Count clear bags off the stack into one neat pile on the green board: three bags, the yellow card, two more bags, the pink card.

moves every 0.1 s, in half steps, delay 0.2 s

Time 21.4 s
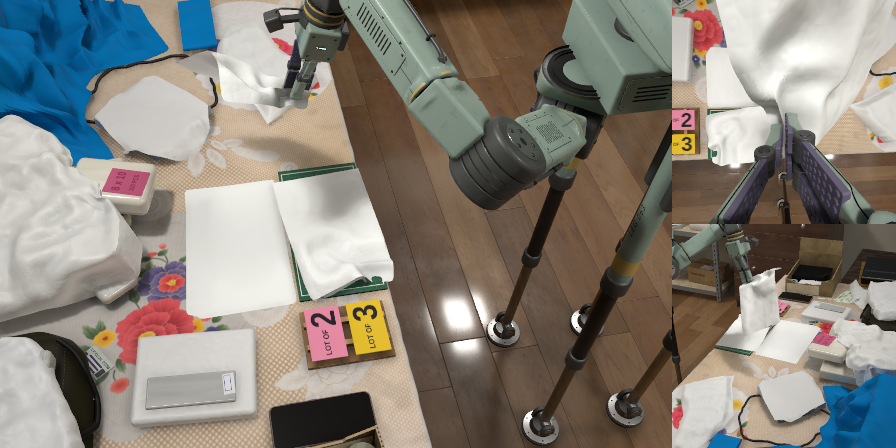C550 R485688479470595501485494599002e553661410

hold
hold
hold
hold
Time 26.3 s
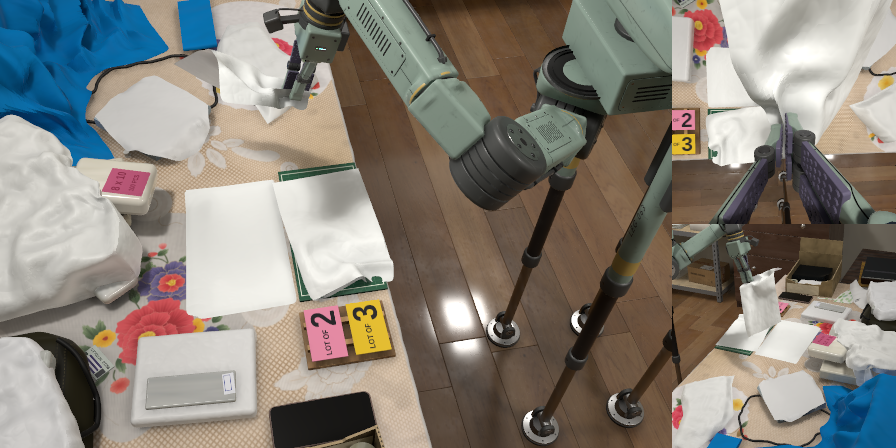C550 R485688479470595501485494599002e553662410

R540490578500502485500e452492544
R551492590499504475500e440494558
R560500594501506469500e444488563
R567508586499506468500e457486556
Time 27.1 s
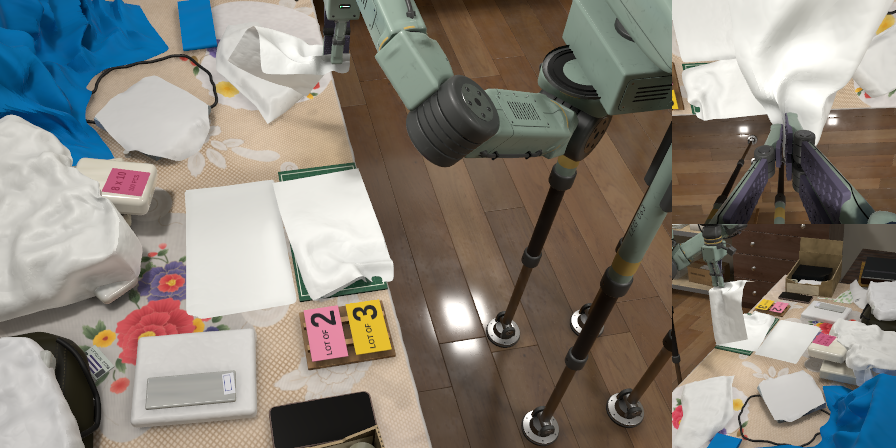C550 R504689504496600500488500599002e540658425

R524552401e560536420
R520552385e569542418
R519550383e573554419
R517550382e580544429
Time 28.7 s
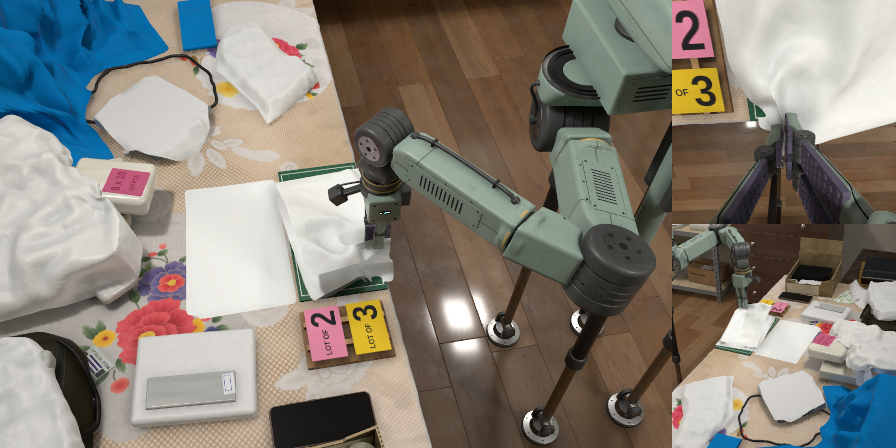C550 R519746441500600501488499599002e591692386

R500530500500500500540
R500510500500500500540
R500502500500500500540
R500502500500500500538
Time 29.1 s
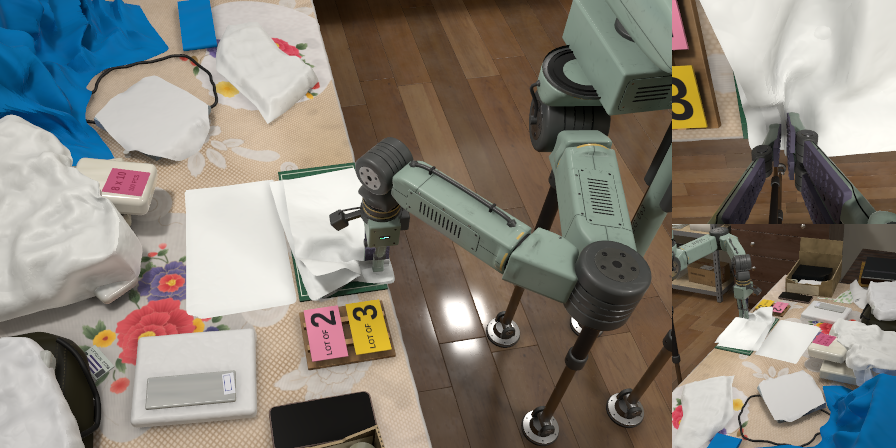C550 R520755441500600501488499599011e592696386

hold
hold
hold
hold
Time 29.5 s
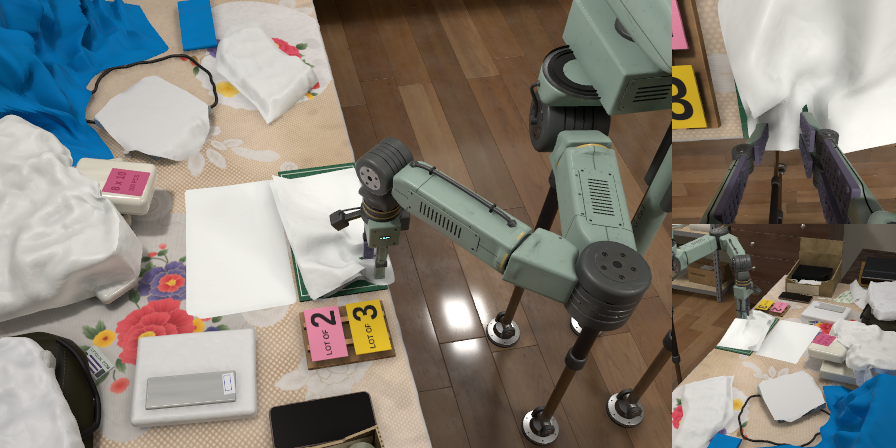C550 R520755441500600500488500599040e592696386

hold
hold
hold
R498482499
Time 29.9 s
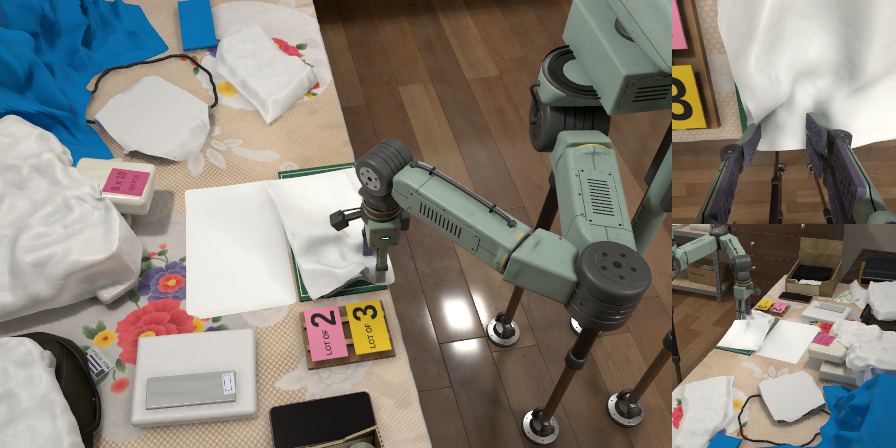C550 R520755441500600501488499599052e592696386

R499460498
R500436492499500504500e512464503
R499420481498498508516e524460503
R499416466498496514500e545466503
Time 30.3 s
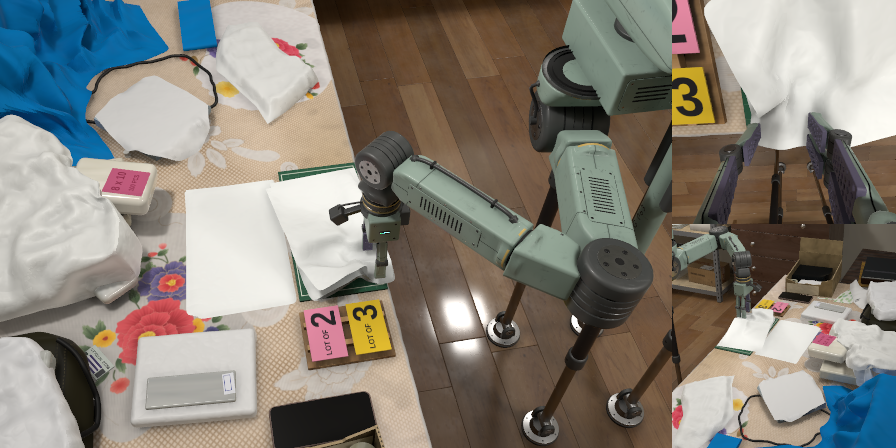C550 R520750440500600501488499599052e592694386

R497422451496496520529
R498438433495496524500
R499458418497496526528
R497490408497496524500e582538505
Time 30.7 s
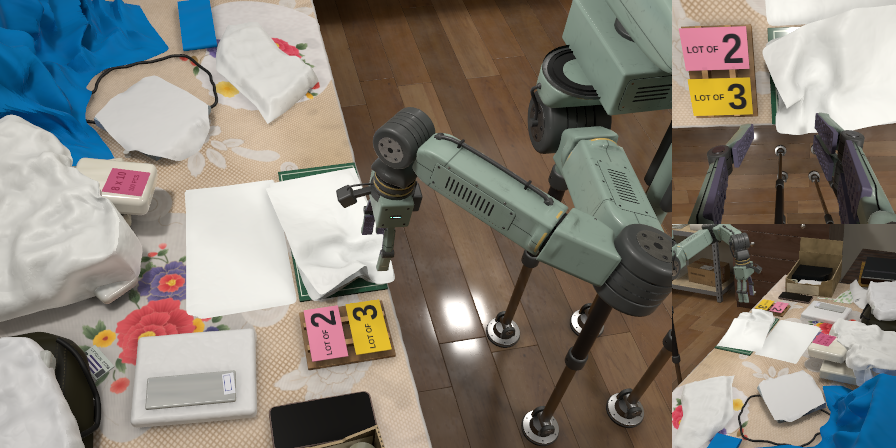C550 R519733432488599498486500599072e601688387

R497516408497496518524e571542506
R498542427497498512500e550544506
R500556444498500506511
R502558465
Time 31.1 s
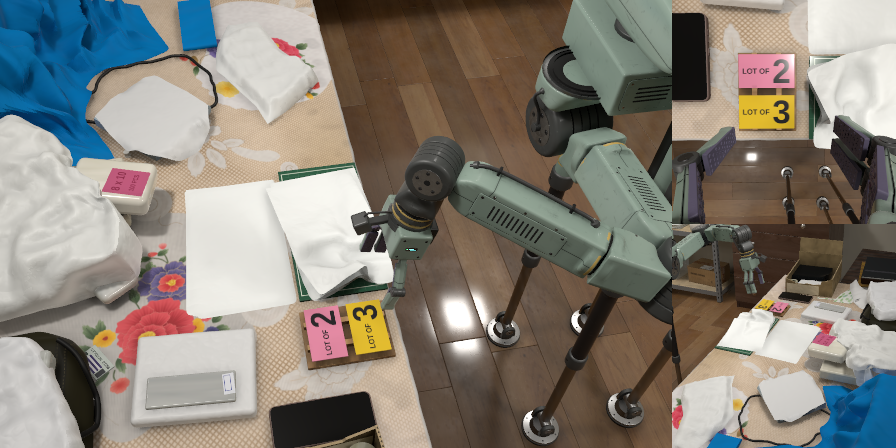C550 R519732414473596496483499599107e617695387

R501546484
R499524496
R500508500
hold
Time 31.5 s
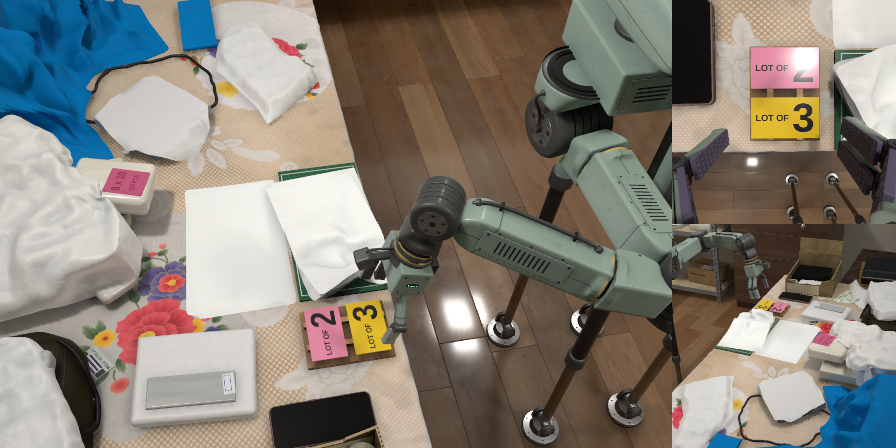C550 R519743407471596496484500599113e622703388

hold
R494514498
R488530499
R484542499
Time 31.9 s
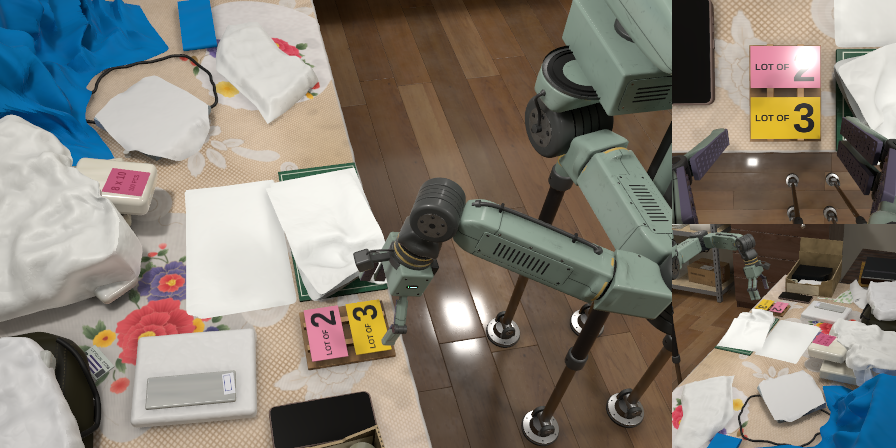C550 R519744407471596495484500599113e622704388

R485548500e494518498
R492542500
R496532499
R498518499
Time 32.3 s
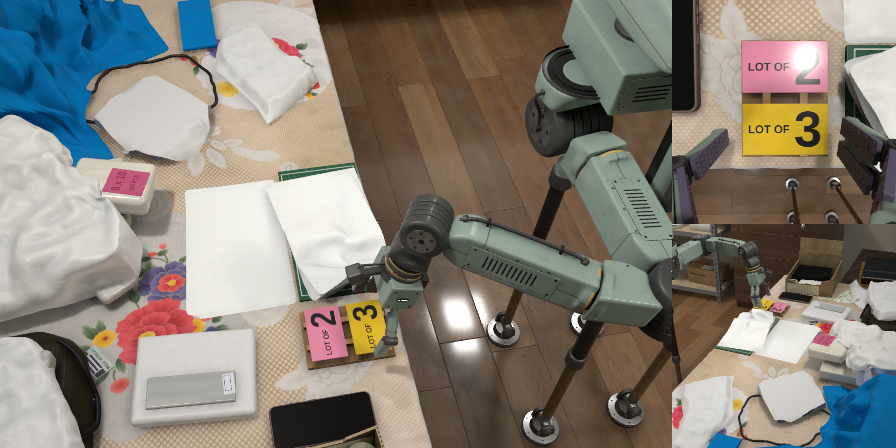C550 R516753407471596496483500599113e620707388

R500506500
hold
R500498500500498500485
hold
hold
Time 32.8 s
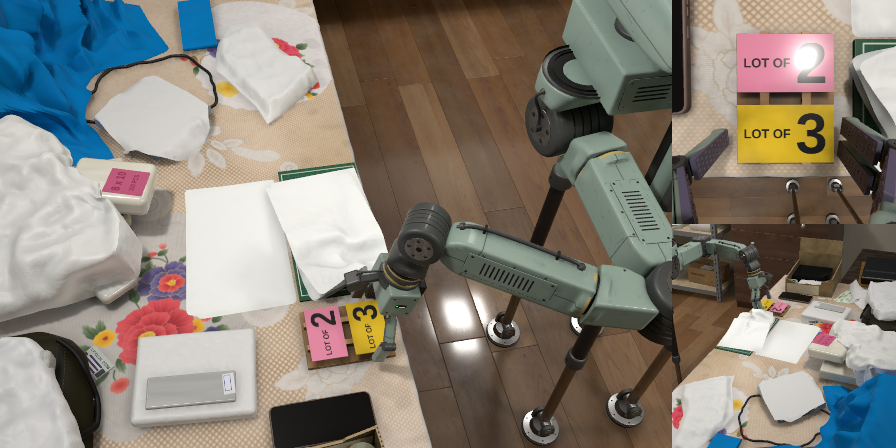C550 R516756407471596495484500599113e620710388

hold
hold
hold
hold
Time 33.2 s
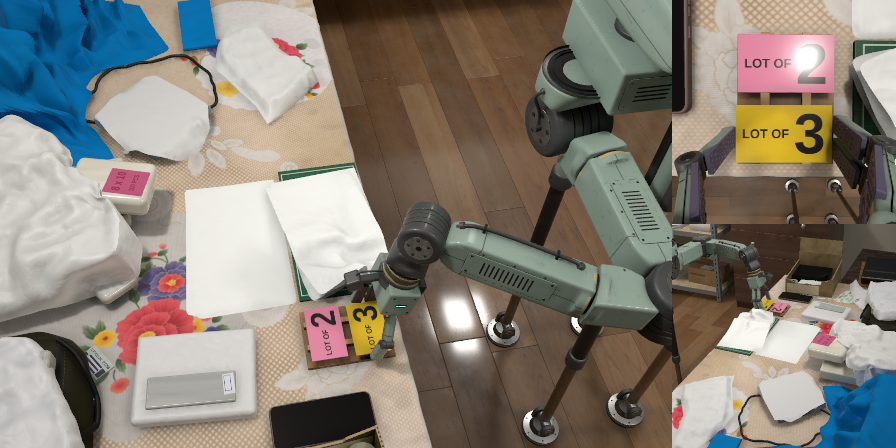C550 R516756407472596495483500598100e620709388

hold
R499478502
R499452504
R497428512
R494418521
R491424531e476448495
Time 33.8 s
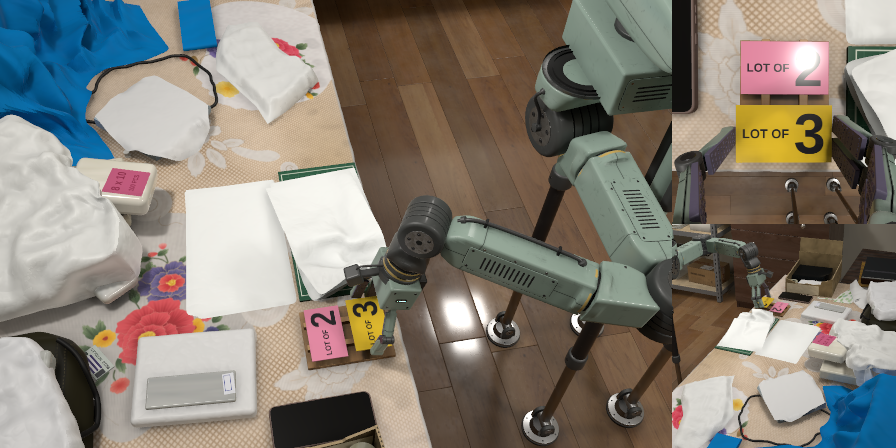C550 R515749407472596495483500598100e618705387

R491446533
R494470521
hold
R498500499
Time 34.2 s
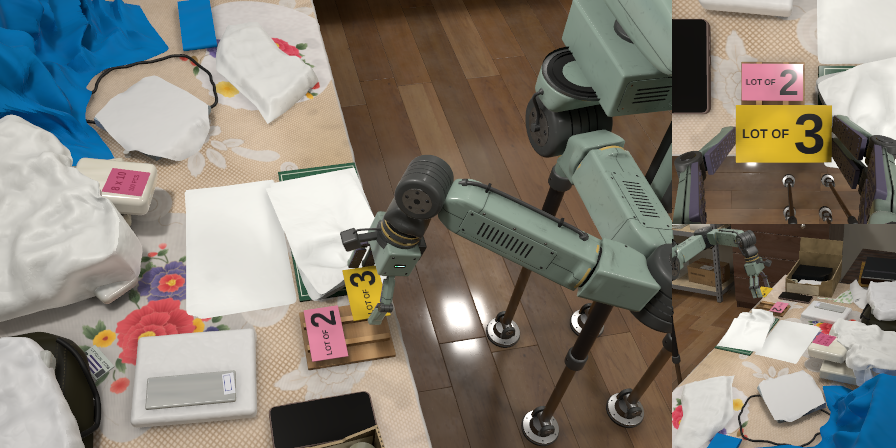C550 R514736413472596495483500598100e614698387

hold
R499500504
R495494526
R488488551
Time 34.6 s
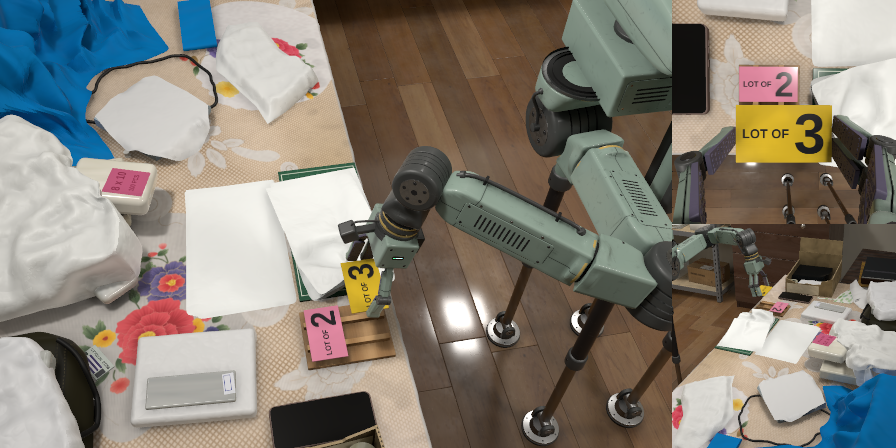C550 R513734414472596495483500598100e613697387

R480484577
R475484593e430466498
R474490605e416462503
R473498609501502496500e404462508
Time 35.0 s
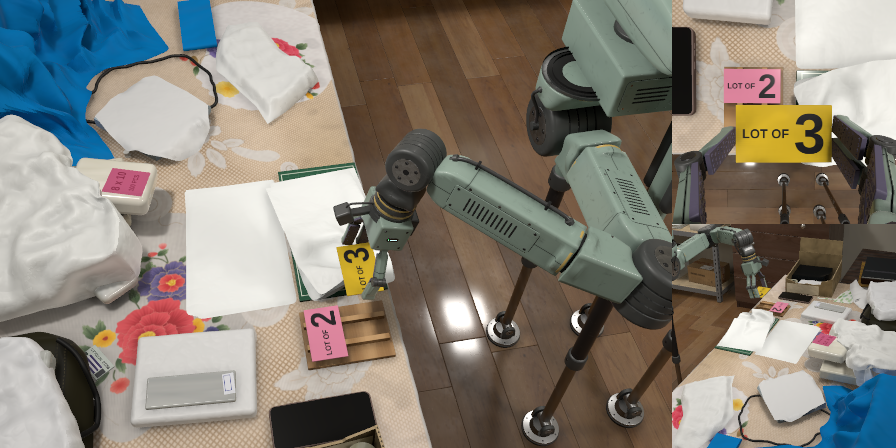C550 R511732423471596495483500598100e607694386

R473512609502502492500e394470515
R473528602503500490500e390480522
R476550591503500490500e400498523
R481570574503500490500e414514523
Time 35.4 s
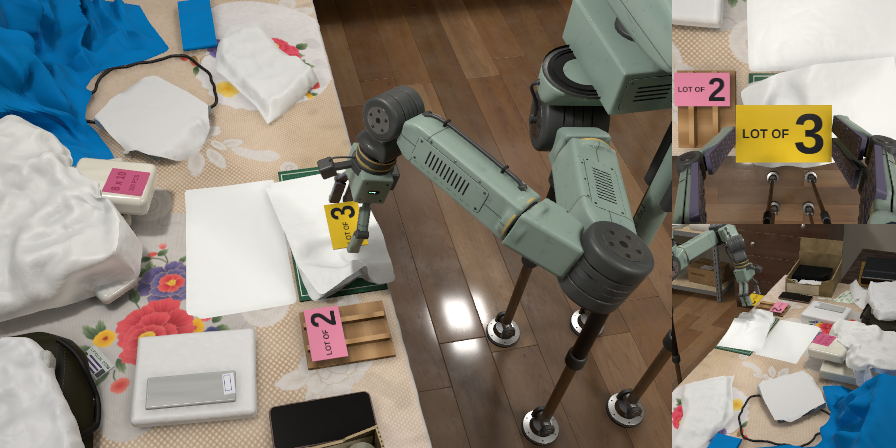C550 R505732446474597495483500599100e586686388

R489584551e442532514
R495582526e469536508
R499566510502500499500e487534501
R499546502502500499513e496526499
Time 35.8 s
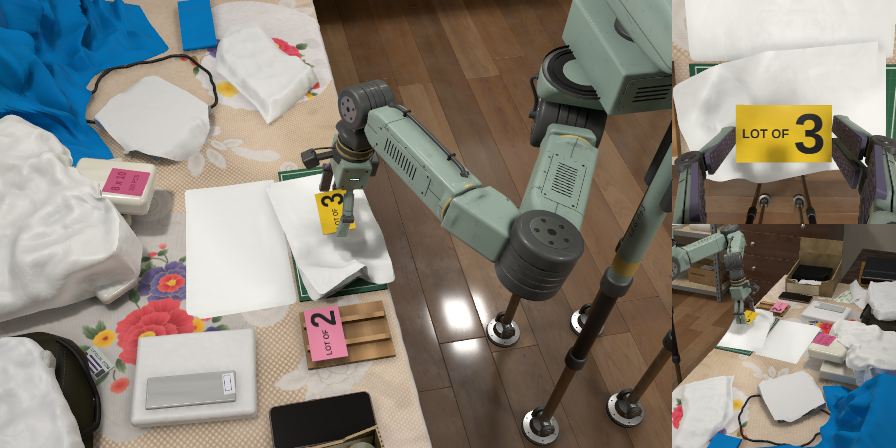C550 R501746462481598496483501598100e568688392

R500524500e500512500
hold
hold
hold
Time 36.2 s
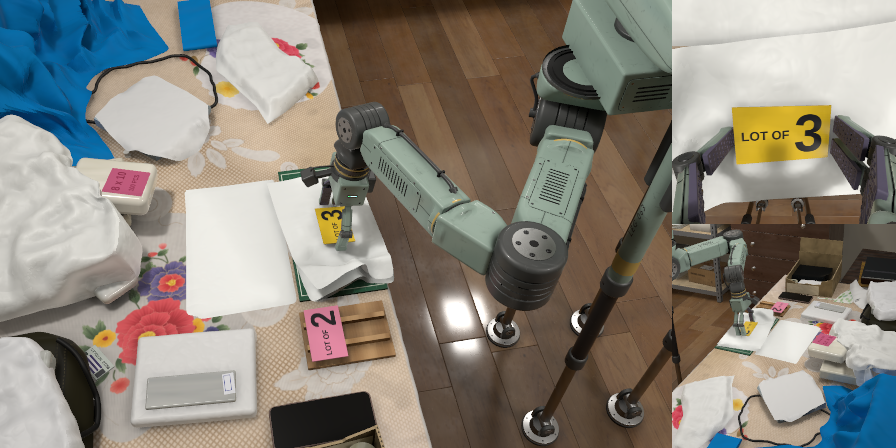C550 R501756463482598497483500598105e566693392

hold
hold
hold
R497480497
R493458494499500502496
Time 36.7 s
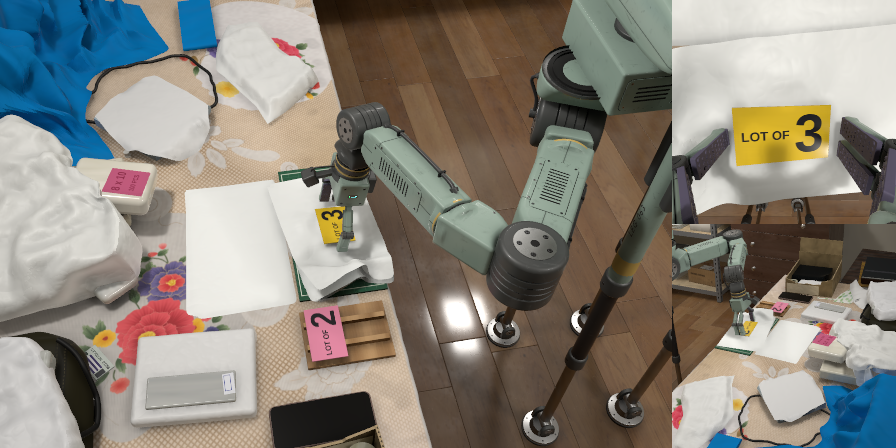C550 R501756463481598497483500598113e566693392

R483438480
R471430469497500503482
R457432454494500507500
R447440445493500509474e510472501
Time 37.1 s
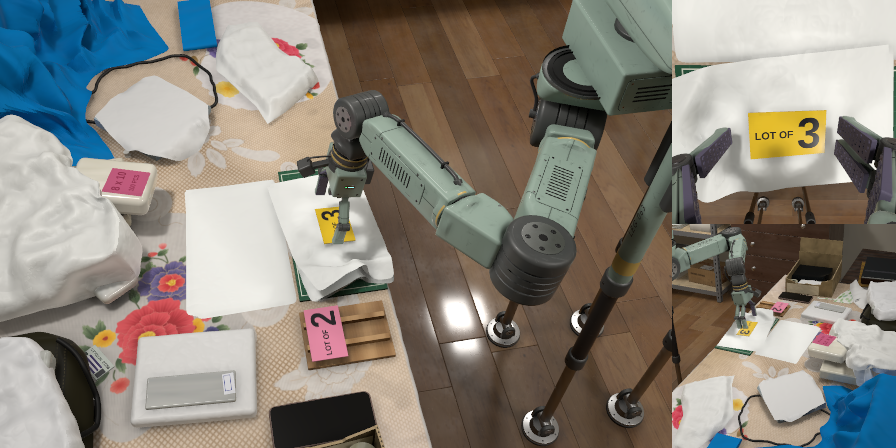C550 R498746461480598497483500598108e567690392

R440454435493500510500e513476499
R436468432492500512474
R433480429492500512500
R430488426495500511478
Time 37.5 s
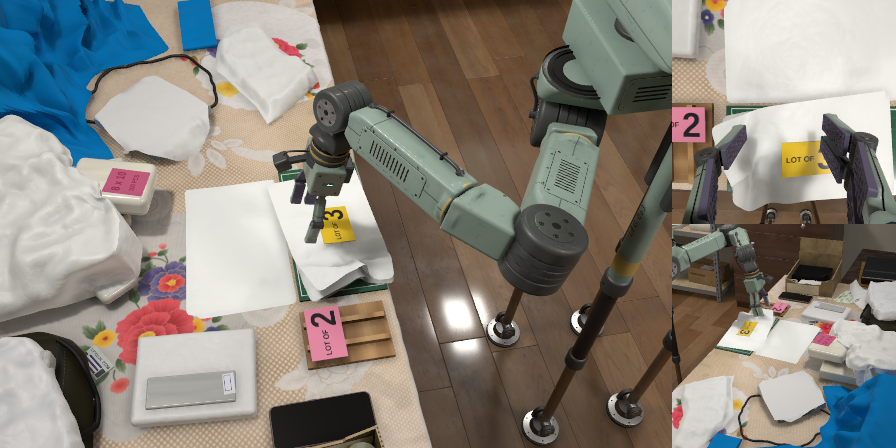C550 R487735448474596492483503598077e569684393

R436506432496500505500e491508502
R444520440497500503485
R460530457
R478534477
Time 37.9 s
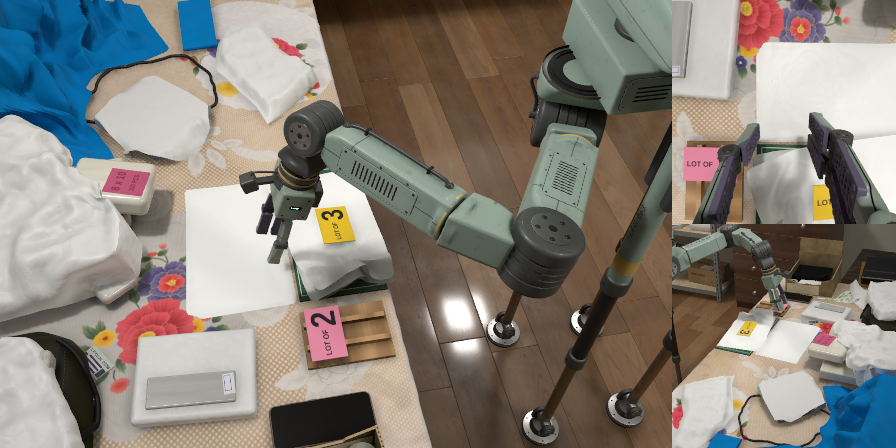C550 R472734432469594489482506598046e568686393

R490524493
R496508499
hold
hold
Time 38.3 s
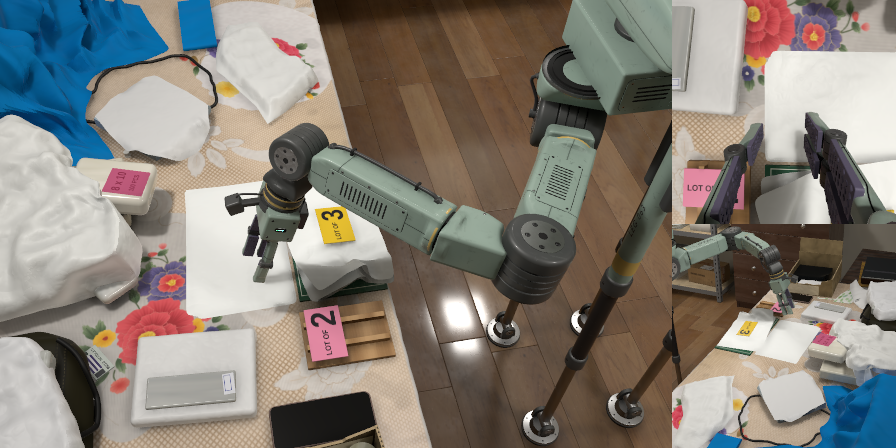C550 R468739429468594489482506598046e567689393

R510516503503500490500
R517534505507500481500
R517540505510500474500
R513538504511500470500
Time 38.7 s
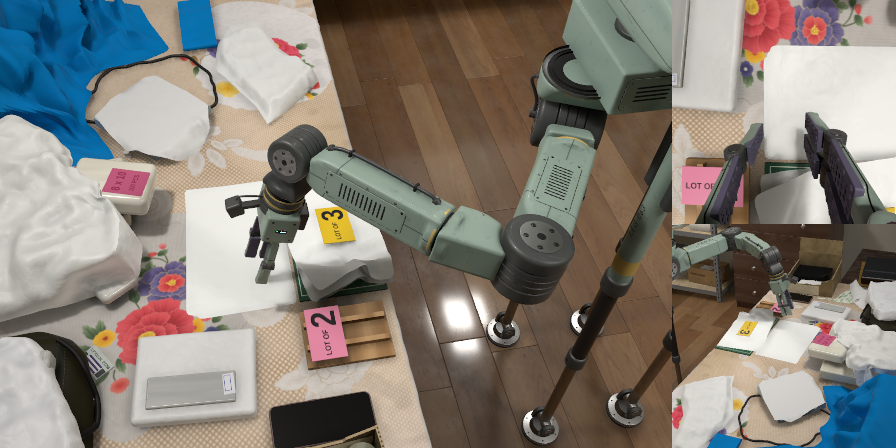C550 R470741429473596490483505598046e567690393

R513538506511500468500e460510518
R513546504511500468500e466514515
R508544502507500481500e476520510
R504538501e496518501
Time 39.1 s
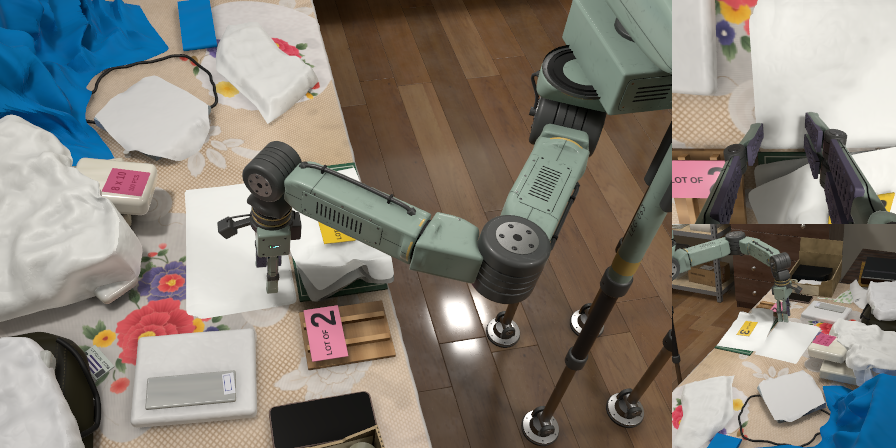C550 R473750430494600498483501599046e560693395

R502524501
hold
R500500500
hold
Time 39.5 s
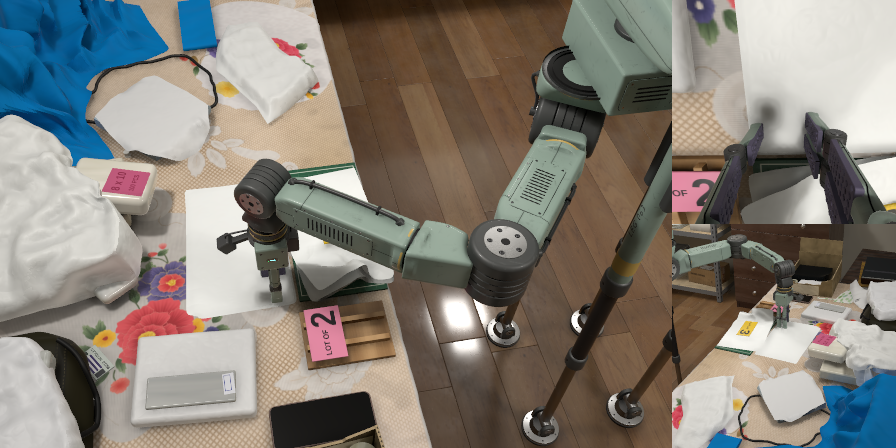C550 R474756430500600500483500599046e558696396

hold
hold
R500502500
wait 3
R500502500499500498490
R500502500499500498490
R500502500500500500490
R501502498500500500490
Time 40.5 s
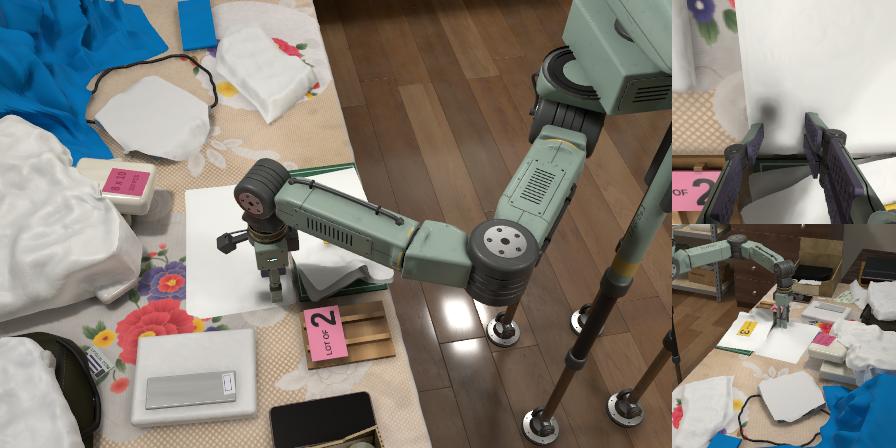C550 R474756430500600500483500599041e557696396

hold
hold
R500504500500500500490
R500506500500500500490
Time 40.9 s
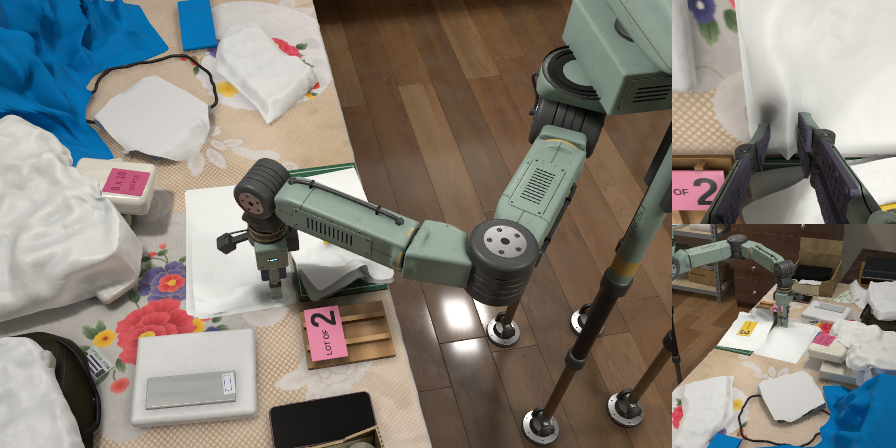C550 R474756430500600500483500599031e558696396

R500506500500500500490
R498506499500500500490
R498506499500500500491
R500506500
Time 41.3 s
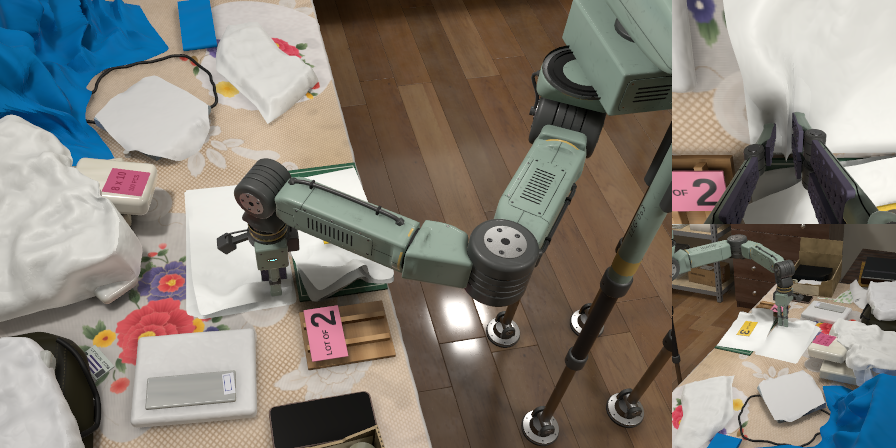C550 R474756430500600500484500599017e558697396

R500504500500500500497
hold
hold
R500504500500500500506
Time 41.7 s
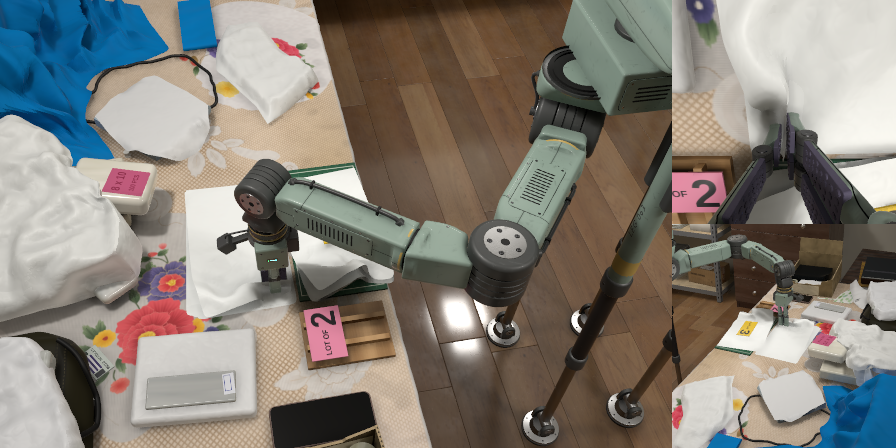C550 R474757430500600500484500599003e558697396

hold
hold
hold
hold
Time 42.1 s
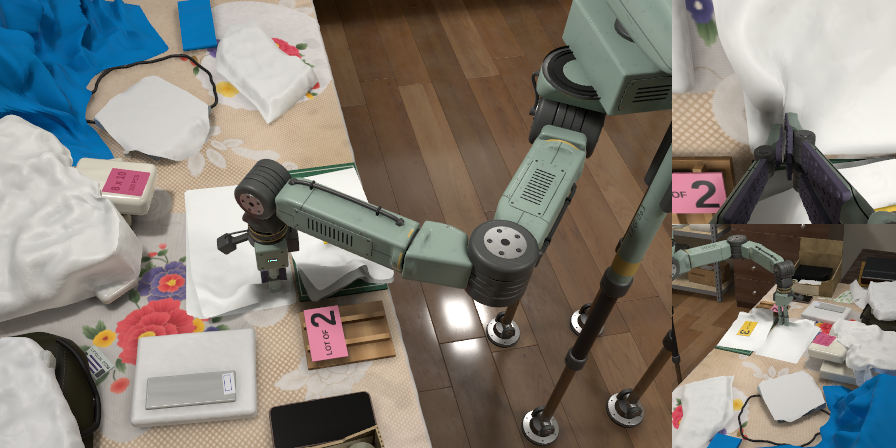C550 R474757430499600500484500599002e558697396

hold
R500504500
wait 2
R499482502501500498495
R501458504
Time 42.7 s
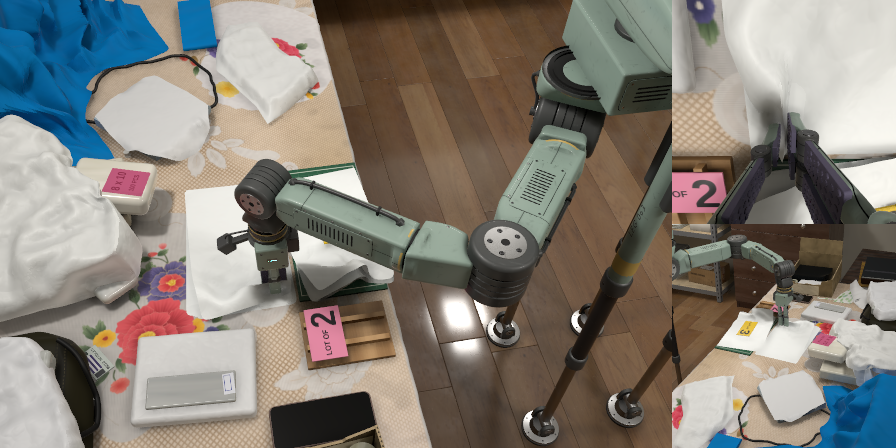C550 R474757430500600500484500599007e558697396

R502430513500500500500e501460504
R504412522499500502500
R508408531501500504500
R509406542502500509500e505456506
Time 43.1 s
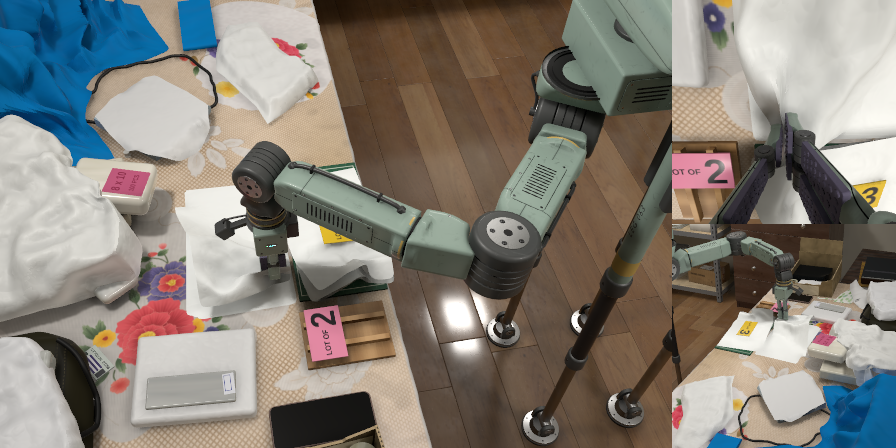C550 R474744432500600500483500599002e557690397

R509406557501502511500e504454507
R507410571502502513500e501454511
R508410586506504516500e501460511
R510410603509504519500e499464512
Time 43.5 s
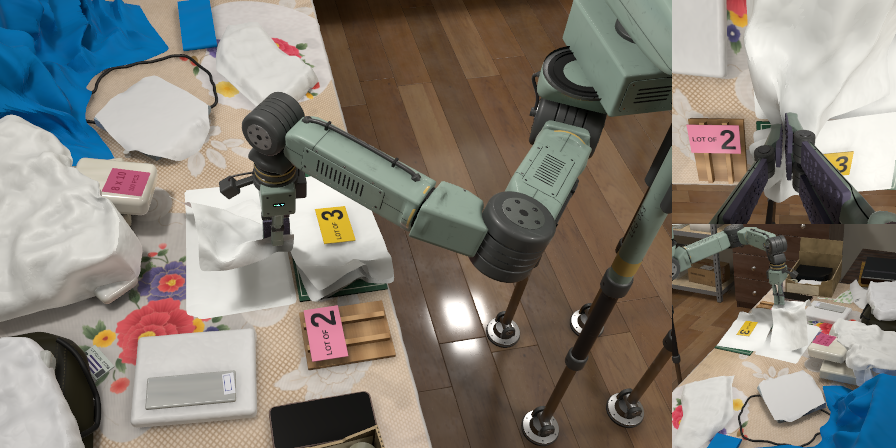C550 R477725436493600497481502598002e560680397

R510412609509506519500e496462515
R512420595503504518500
R515428571501500517500
R518432569502500515500
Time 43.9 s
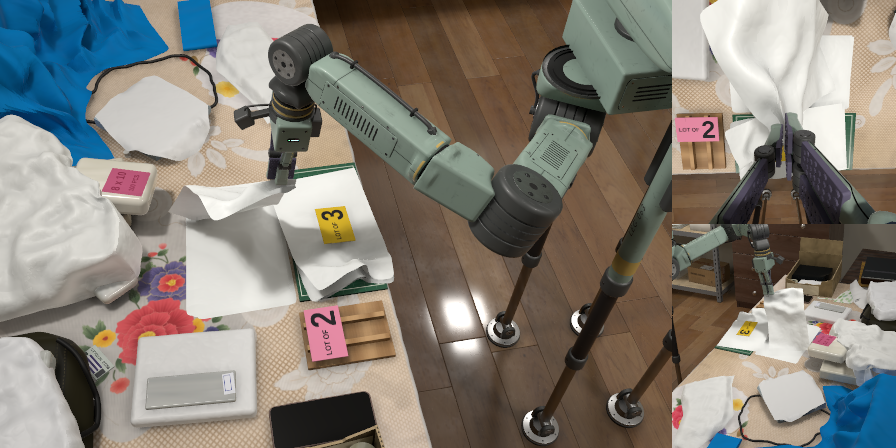C550 R479709455481598500484497599002e559674400

R518436576501500511500e490456528
R520440576500500508500e477468531
R517452565e463490529
R512464551501500502500
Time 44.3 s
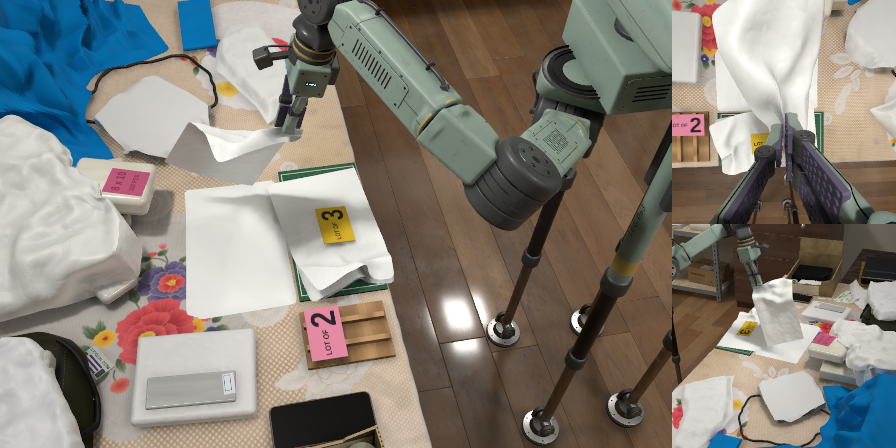C550 R483695470472596501484495599002e558665405

R506482529
hold
R500500500
hold
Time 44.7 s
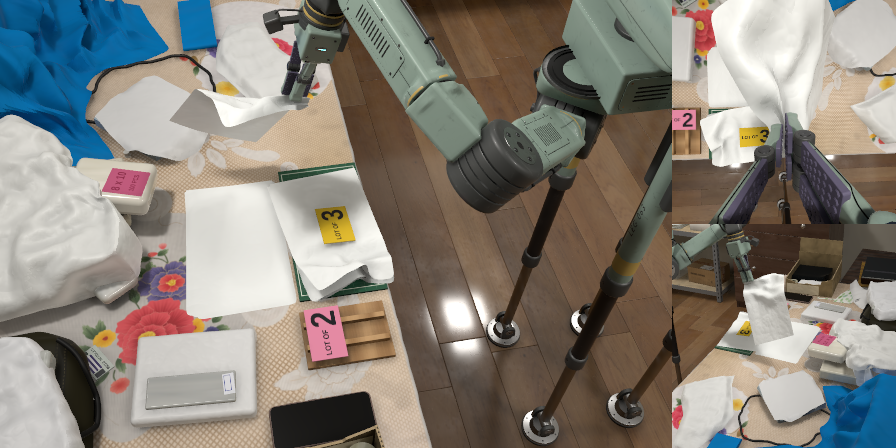C550 R485688479470595501484494599002e552663410

hold
R512496524501500498500
R525494551500502494500
R539492574498504485500e468472545
